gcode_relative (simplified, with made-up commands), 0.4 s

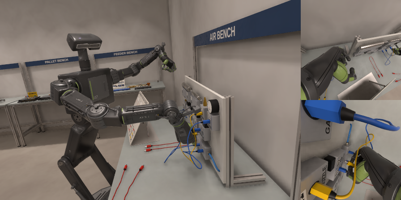R 676 -56 156, 14 90 -42, 24 -44 -87, 2, tips 17 34 106, 19 57 108, 6 45 62, -10 43 56, -22 42 51. L 398 441 409, -1 -70 -71, -87 -35 36, 14, tips 17 -26 106, 17 -67 107, 6 -44 75, -9 -40 66, -21 -39 60. Base. Camera 842 -840 554, -42 87 -25, 91 41 -11

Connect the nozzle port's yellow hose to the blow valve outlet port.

T1 G91 G1 X1.6 Y0.3 Z-0.4 A0.1 B0.0 C-0.3 S0.0
T2 G91 G1 X-0.3 Y-0.2 Z0.2 A0.0 B0.0 C0.0 S14.7
